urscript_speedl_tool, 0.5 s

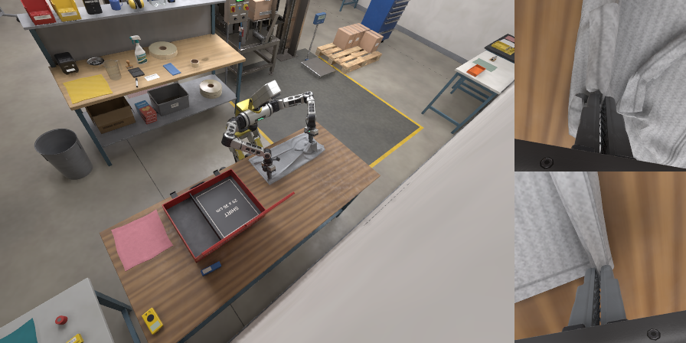R 291 1456 1032, 24 92 -31, 56 -39 -73, 4. L 637 1380 1377, 22 94 -28, -58 35 74, 4. Base. Camera 1512, 11 80 59, 99 -13 0

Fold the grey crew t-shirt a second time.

speedl(in_tool([0.000, -0.038, 0.008, -0.30, 0.00, 0.00]), a=5) # right
rq_move(255) # right
speedl(in_tool([0.001, 0.113, 0.045, 0.27, 0.01, -0.01]), a=5) # left
rq_move(242) # left
set_base([0.000, 0.000, 0.000])
